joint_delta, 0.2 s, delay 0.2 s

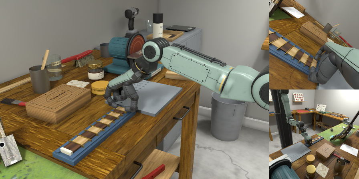R joints 2 10 93 4 -67 -4, 650 14 21, -1 3 -100, 100 3 0, 19, tips 22 30 129, 23 82 131, 8 54 76, -14 52 67. Torso joints 770. Base. Camera 151 649 463, 52 -75 -41, -83 -56 -2

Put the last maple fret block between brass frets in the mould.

R500500498500501500499t500499500i500501500m500499500r500499500 B500500500
